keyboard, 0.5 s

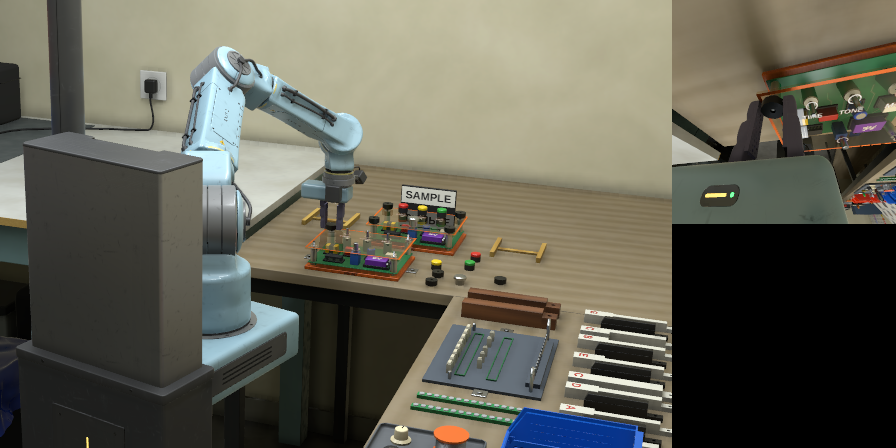R 29 713 2301, 0 100 0, 95 0 -31, 23. Base. Camera 775, 1 30 96, 100 -4 0

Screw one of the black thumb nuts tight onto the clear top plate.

> z15
